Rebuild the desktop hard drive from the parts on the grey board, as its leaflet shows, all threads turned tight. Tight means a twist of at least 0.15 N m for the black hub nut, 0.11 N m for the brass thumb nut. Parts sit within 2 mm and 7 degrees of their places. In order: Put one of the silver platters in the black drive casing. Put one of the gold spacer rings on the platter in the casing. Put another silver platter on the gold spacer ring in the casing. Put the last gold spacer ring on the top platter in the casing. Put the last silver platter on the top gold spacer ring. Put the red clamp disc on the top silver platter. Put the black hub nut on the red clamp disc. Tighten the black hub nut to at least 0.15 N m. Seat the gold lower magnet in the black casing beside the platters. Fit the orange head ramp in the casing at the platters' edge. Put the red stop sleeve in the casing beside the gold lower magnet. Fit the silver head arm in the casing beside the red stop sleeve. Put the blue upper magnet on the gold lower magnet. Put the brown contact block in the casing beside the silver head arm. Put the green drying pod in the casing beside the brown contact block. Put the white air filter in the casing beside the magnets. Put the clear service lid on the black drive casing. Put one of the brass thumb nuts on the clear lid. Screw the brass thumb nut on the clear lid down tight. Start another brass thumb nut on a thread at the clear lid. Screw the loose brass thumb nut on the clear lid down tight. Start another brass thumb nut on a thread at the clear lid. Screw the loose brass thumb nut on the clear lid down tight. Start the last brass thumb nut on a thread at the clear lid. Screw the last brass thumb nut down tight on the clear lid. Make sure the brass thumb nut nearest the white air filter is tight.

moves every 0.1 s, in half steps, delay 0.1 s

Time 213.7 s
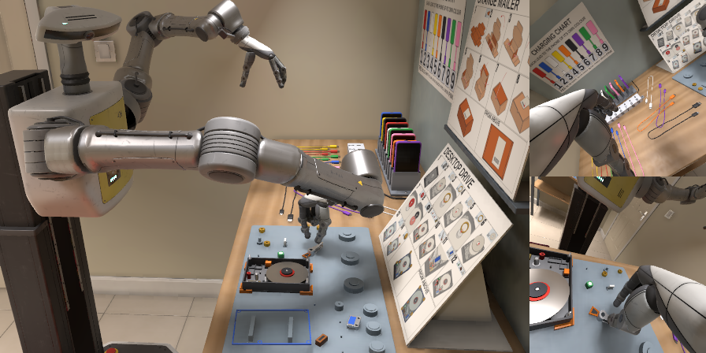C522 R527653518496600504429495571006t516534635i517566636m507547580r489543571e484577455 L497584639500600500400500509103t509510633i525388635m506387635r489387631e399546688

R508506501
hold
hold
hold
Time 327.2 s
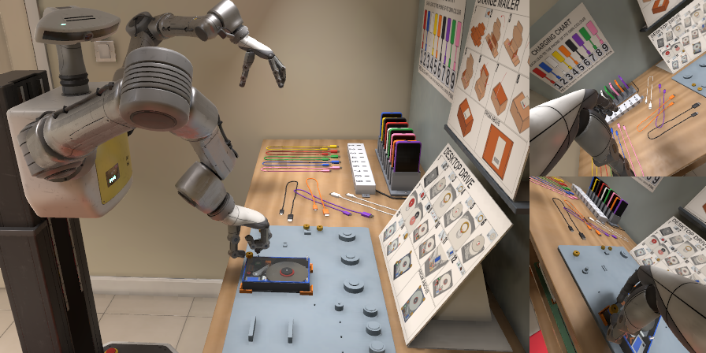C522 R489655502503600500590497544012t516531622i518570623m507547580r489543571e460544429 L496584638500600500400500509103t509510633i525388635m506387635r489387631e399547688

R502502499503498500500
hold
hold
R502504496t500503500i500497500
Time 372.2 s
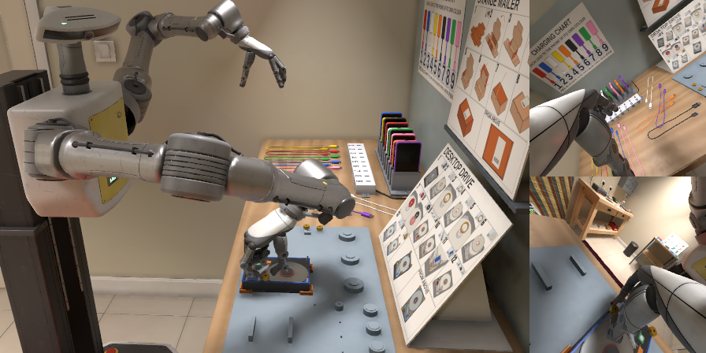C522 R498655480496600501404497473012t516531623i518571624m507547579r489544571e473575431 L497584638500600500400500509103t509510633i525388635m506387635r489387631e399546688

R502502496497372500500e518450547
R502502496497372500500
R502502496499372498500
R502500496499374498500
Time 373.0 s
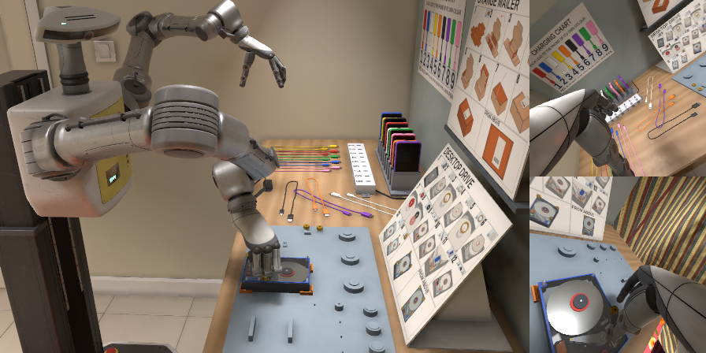C522 R498655479501600497557497418011t516531623i518571624m507547580r489544572e470558433 L497584638500600500400500509103t509510633i525388635m506387635r489387631e399546688

R502502496502374499500
R503500498502374499500
R503502498502374499500e412468436
R503504498503376500500
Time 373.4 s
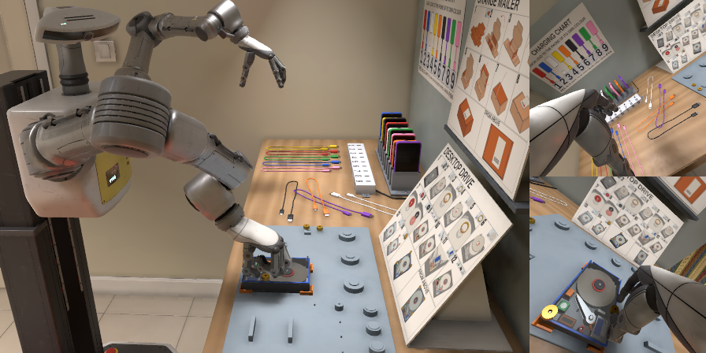C522 R498655479503600499598497482011t516531623i518571624m507547580r489544572e454551418 L496584638500600500400500509103t509510633i525388635m506387635r489387631e399547688

R503504498504398499500e467448502
R505500496504444499500
hold
hold
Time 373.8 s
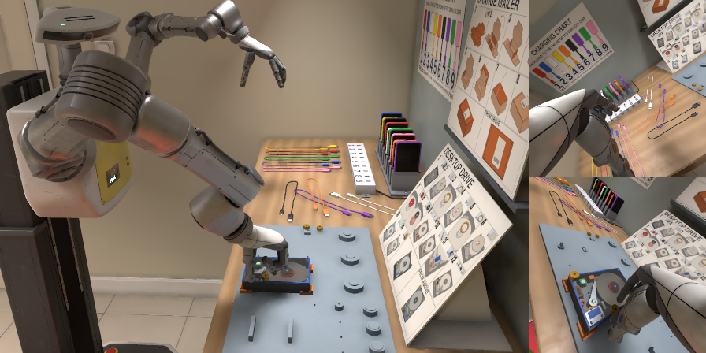C522 R498655479503600501588497548011t516531623i518571624m507547580r489544572e446543415 L497584639500600500400500509103t509510633i525388635m506387635r489387631e399547688

hold
hold
Rt500502500i500499500
Rt501506500i501495500
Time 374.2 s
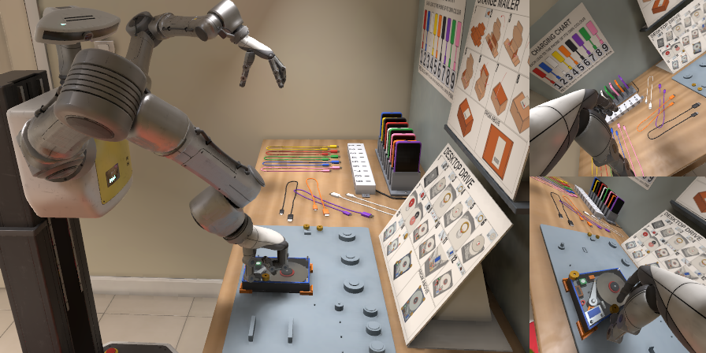C522 R498655479503600502588497548011t516531623i518571624m507547580r489544572e446542415 L497584638500600500400500509103t509510633i525388635m506387635r489387631e399547688

R502504499e497510492
Rt501506500i501495500e497510492
Rt501506500i500495500
Rt501506500i500495500
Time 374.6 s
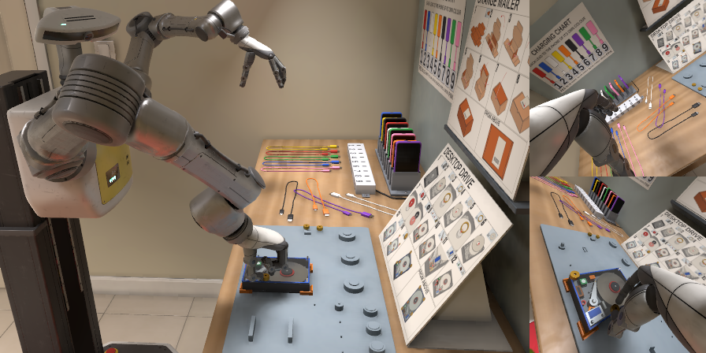C522 R498655479503600502588497548003t517537623i519566624m507547580r489544572e445544414 L497584638500600500400500509103t509510633i525388635m506387635r489387631e399547688

Rt500501499i500495500
Rt501504498i501497498r500500499
R503504498500504500500t501507497i501495497m500500498r500500497
R502506499500540500500t501507498i501496497m500500497e502534483
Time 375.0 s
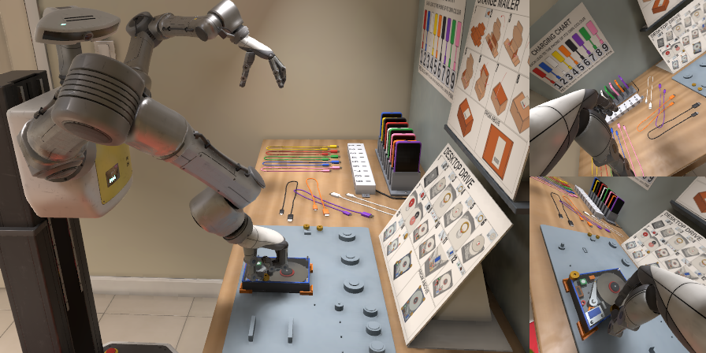C522 R498655479503600502588497548001t518538623i519563624m507547580r489544571e445543414 L497584638500600500400500509103t509510633i525388635m506387635r489387631e399547688

R500506497500584500500t501508498m500500496r500500497
R500504497500612500500t501508498m500500497r500500497e558552521
R502504499500622500500t501507498m500500497r500501497
R503506500499626498500e610528590
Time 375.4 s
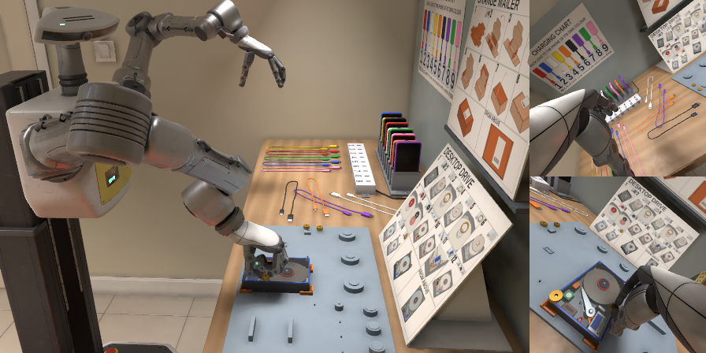C522 R498655478503600500600497491000t518539623i519563623m507547575r489544567e448552413 L496584638500600500400500509103t509510633i525388635m506387635r489387631e399547688

R503506500497628500500
R504506499497628500500
R504506499498628501500t501508497i501494498m500500499r500500499e578542587
R503506500498626501500t501509497m500501498r500501498
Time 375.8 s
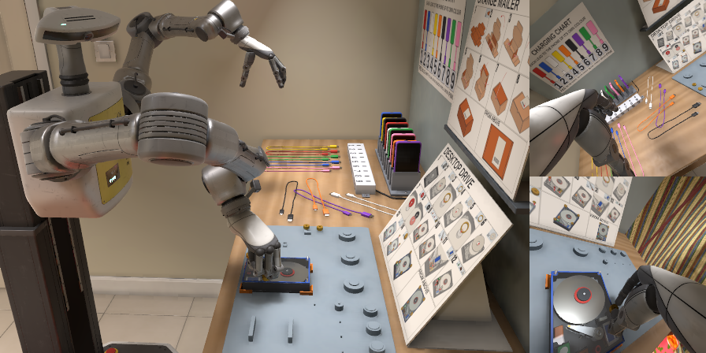C522 R497655479502600498555497417000t518539623i519563623m507547574r489545566e466559428 L497584639500600500400500509103t509510633i525388635m506387635r489387631e400547688

R503506500498628501500t501510496i501493497m500501497r500501497e546536558
R504506499498628501500t501511496e534520552
R504506499498626501500t501512495i501492496m500500497r500501498e524514539
R504506499498626501500t501512496r500501498
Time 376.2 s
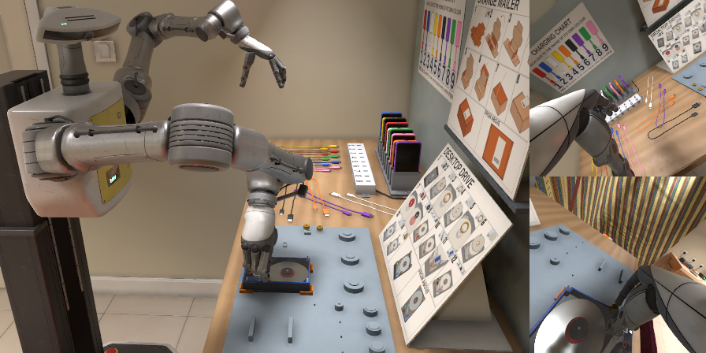C522 R497655479499600497469496405000t518539623i519563623m507548571r489546563e475566438 L497584639500600500400500509103t509510633i525388635m506387635r489387631e399547688

R505506496500628500500t501512496m500501498
R505506496500628500500
R504506495500626500500e479528458
R504506495501626502500
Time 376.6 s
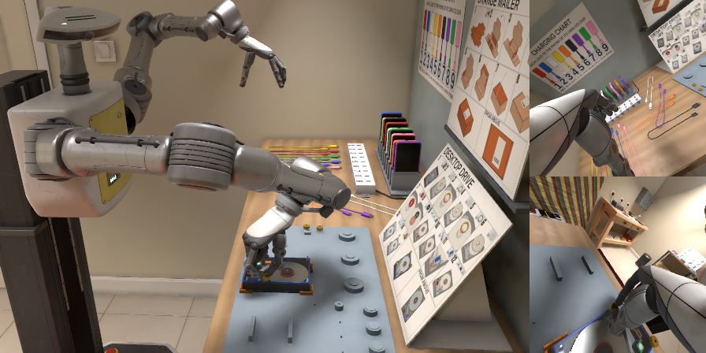C522 R498655480496600498407496465001t518539623i519563623m507549569r489547561e475573435 L497584638500600500400500509103t509510633i525388635m506387635r489387631e399546688

R504506495501626502500
R502506493500628500500
R501506494500628500500
R501506494502628499500
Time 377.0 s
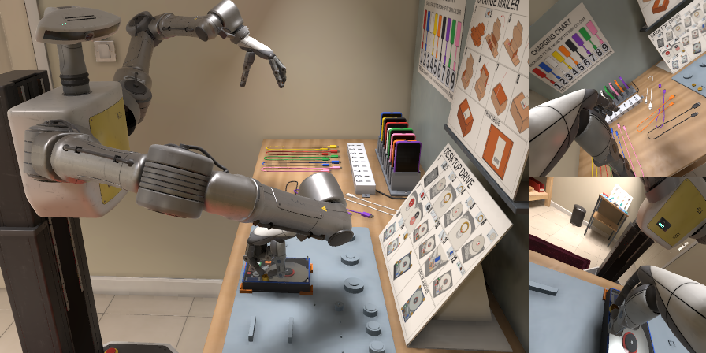C522 R499655480497600501414496550001t518539623i519563623m507549568r489547561e466577422 L497584638500600500400500509103t509510633i525388635m506387635r489387631e399546688

R500506493503628500500
R500506493503628500500
R500506493503628500500
R499506496503620500500
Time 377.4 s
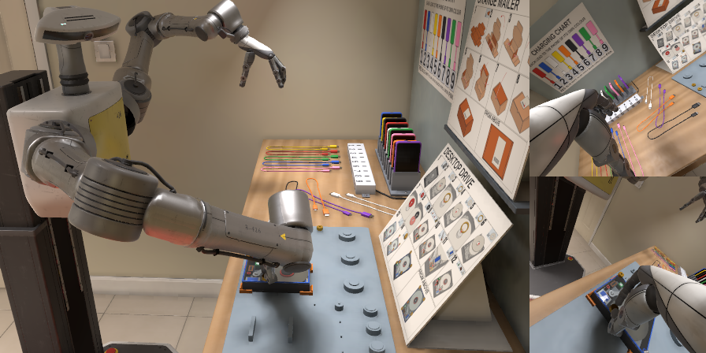C522 R499655479499600503485497599001t518539623i519563623m507549568r489547561e448576405 L496584638500600500400500509103t509510633i525388635m506387635r489387631e399546688

R499506496503608500500
R499506498503592500500t501511496i502491496m500500499r500500499
R500506500503556500500t501511496
Rt501512496
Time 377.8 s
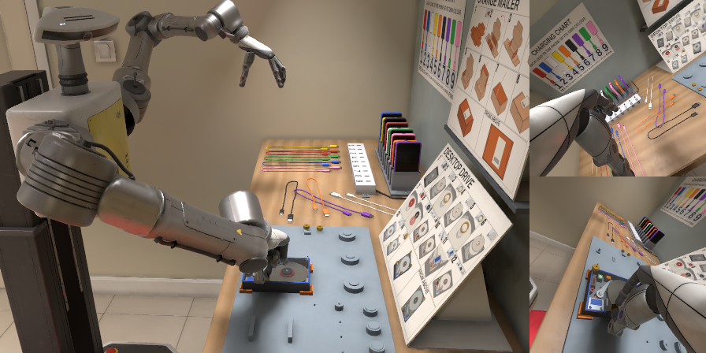C522 R499655479502600503554497584001t518539623i519563623m507549568r489547560e436567400 L496584638500600500400500509103t509510633i525388635m506387635r489387631e399547688

Rt501512496
R500506497500500500500t501512496
Rt501512496
Rt501511496
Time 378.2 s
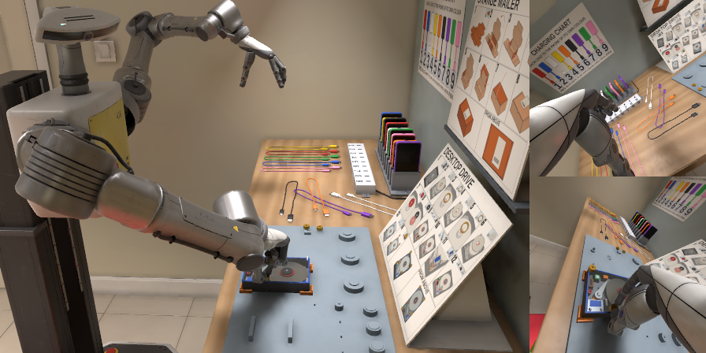C522 R499655479502600503557496582000t518539623i519563624m507549568r489547560e435564400 L497584638500600500400500509103t509510633i525388635m506387635r489387631e399547688

R502506499t501508497i501493497
Rt500502499i500498499
R502504499500490500500t500499500i500501500
R502504499500456500500
R502502499500420500500t500499500i500502500
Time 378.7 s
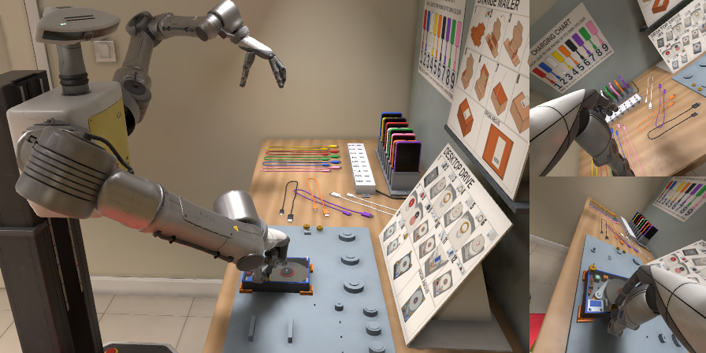C522 R499655479502600503556496583001t518539623i519563624m507549568r489547560e435565400 L497584638500600500400500509103t509510633i525388635m506387635r489387631e399547688

R503502498501398502500t500499500i500502500e548550517
R506502501501388502500t499495500i499504500m500499504r500498504
R506502501501384502500t499493499i499507500m500499506r500497507
R504502502501382502500i499505500m500500506r500498508
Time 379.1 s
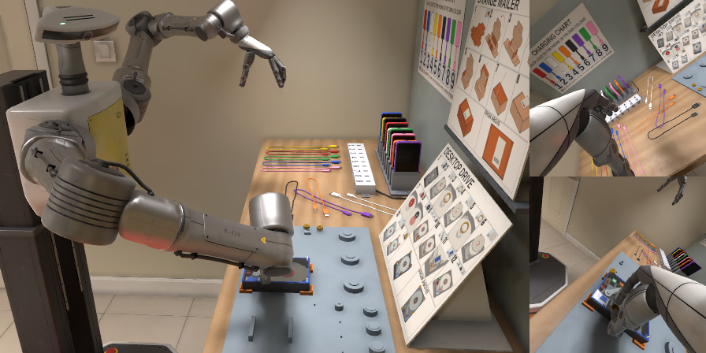C522 R498655479500600504492496600004t517537623i519566624m507549568r489546561e443576402 L497584638500600500400500509103t509510633i525388635m506387635r489387631e399546688

R503502500500380500500m500500507r500499506e596506578
R501502502498380501500m500500506r500500504
R500502500497382500500m500499505r500500503
R502502499496382501500
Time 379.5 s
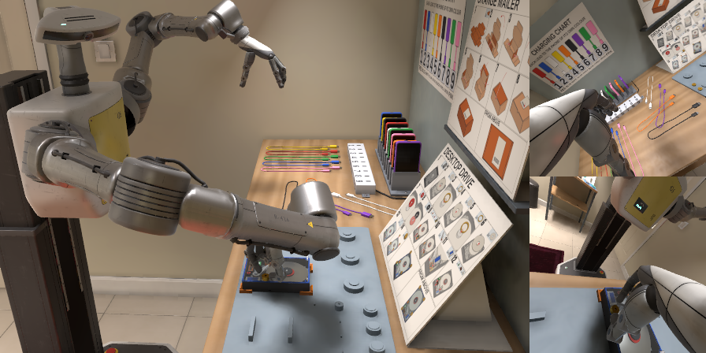C522 R498655479498600504428496569012t517531622i518571624m507548576r489544569e460579415 L497584638500600500400500509103t509510633i525388635m506387635r489387631e399547688

R502502499496382501500
R502504499496382501500e554472579
R500504497497382500500
R500502497497380500500m499500501
